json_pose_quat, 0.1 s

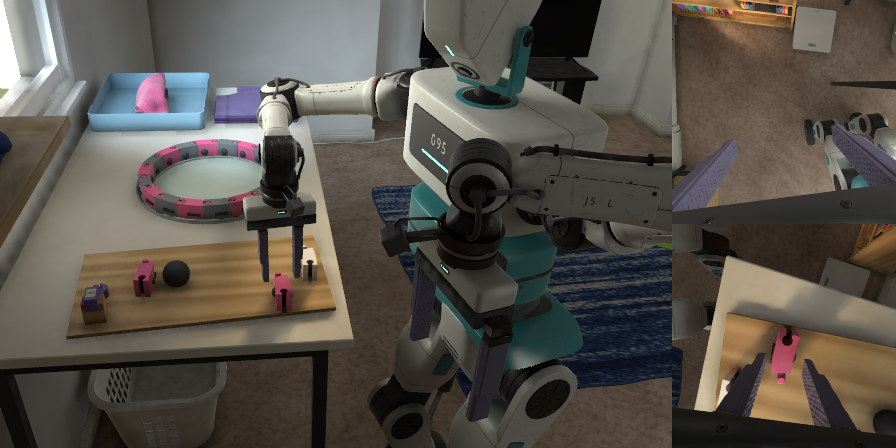R 372 -158 75, 0 0 -100, 99 -11 0, 50. L 319 353 276, 0 0 -100, 0 -100 0, 128. Base. Camera 663 817 821, -33 -78 -53, -93 36 3
{"right": {"position": [0.372, -0.158, 0.075], "rotation": [0.000, -0.745, -0.667, 0.000], "gripper": 0.050}, "left": {"position": [0.319, 0.353, 0.276], "rotation": [0.000, 1.000, 0.000, 0.000], "gripper": 0.128}, "base": [0.000, 0.000, 0.000]}

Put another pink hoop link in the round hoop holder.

{"right": {"position": [0.371, -0.158, 0.051]}}
